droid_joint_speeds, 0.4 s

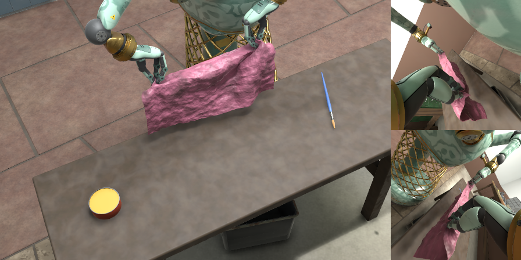R joints 149 18 -62 102 -140 88 2, 252 -345 647, 17 4 -98, -1 100 3, 0, tips 13 31 105, 18 42 105, 4 40 105. L joints 155 6 52 132 -32 -2 -20, 250 -62 647, 17 -4 -98, -1 100 -4, 0, tips 10 -33 104, 18 -40 105, 3 -43 106. Torso joints 324. Camera 1089 -563 1432, -61 23 -76, 42 90 -7

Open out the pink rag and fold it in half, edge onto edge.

[-0.02, 0.01, 0.02, -0.02, 0.02, -0.01, 0.01, 1.00, 0.000, 0.000, 0.000, 0.000, 0.000, 0.000, 0.000, 0.000, 0.000, -0.03, 0.00, -0.02, -0.02, -0.01, 0.00, -0.01, 1.00, 0.000, 0.000, 0.000, 0.000, 0.000, 0.000, 0.000, 0.000, 0.000, 0.000]
